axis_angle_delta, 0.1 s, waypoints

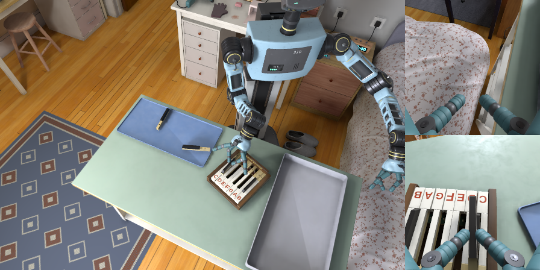R 466 -278 116, 48 -50 -72, -72 -69 0, 112, tips 19 -88 118, 19 88 118, -19 10 132, -19 -10 132. L 663 367 124, 70 -15 -69, -20 -98 0, 112, tips 19 88 119, 19 -88 119, -19 -17 132, -19 17 131. Base. Camera 1061 -457 1254, -55 5 -83, 9 100 0

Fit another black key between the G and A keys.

right position: 5.9 6.4 -0.9; rotation: 0.04 -0.07 -1.00 4.5; thumb: 0.0 0.0 0.0; index: 0.0 0.0 0.0; middle: 0.0 -1.8 -0.8; ring: 0.0 1.8 -0.8
left position: 0.0 0.0 0.0; rotation: -0.20 -0.98 -0.01 0.9; thumb: 0.0 0.1 0.0; index: 0.0 0.0 0.0; middle: 0.0 0.0 0.0; ring: 0.0 0.0 0.0
base: 0.0 0.0 0.0
